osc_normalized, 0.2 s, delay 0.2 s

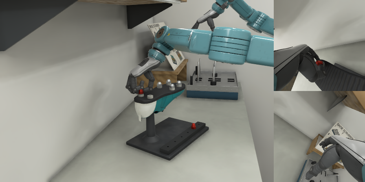R 532 -196 353, 0 0 -100, 100 0 0, 96, tips 15 -12 123, 21 106 124, 4 106 125. L 621 339 196, -1 0 -100, -64 -77 0, 7, tips 18 -31 106, 18 -61 107, 7 -44 71. Base. Camera 197 1125 470, 47 -84 -28, -88 -48 -5

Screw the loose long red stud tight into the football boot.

[0.000, 0.000, 0.000, 0.000, 0.000, 0.000, -1.00, 0.000, 0.000, 0.000, 0.000, 0.000, 0.000, 0.000, 0.000, 0.000, 0.009, -0.001, -0.001, 0.009, 0.003, -0.611, 1.00, 0.002, -0.007, -0.003, 0.003, 0.008, 0.001, 0.000, -0.001, -0.017, 0.000, 0.000, 0.000]
